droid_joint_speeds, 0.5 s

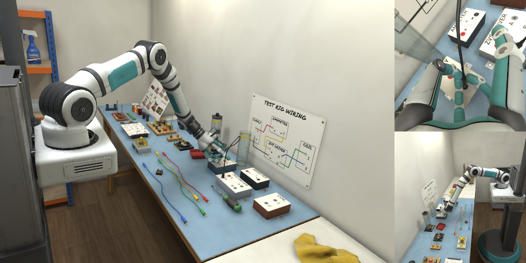R joints -28 64 82 -77 49 -63, 722 148 74, 55 -54 -64, -65 21 -73, 4, tips 0 -5 131, 90 -29 145, 13 13 131, -7 3 132, -90 -30 145. Torso joints 784. Base. Camera 2 -814 665, 47 80 -36, 87 -48 7

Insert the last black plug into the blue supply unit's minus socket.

[0.10, -0.10, -0.04, 0.61, -0.26, -0.75, 1.00, 0.000, 0.000, 0.000, 0.000, 0.000, 0.000, 0.000, 0.000, 0.000, 0.000, 0.000, 0.000, 0.000, 0.000, 0.000, 0.000, 0.000, 0.000, 0.000]
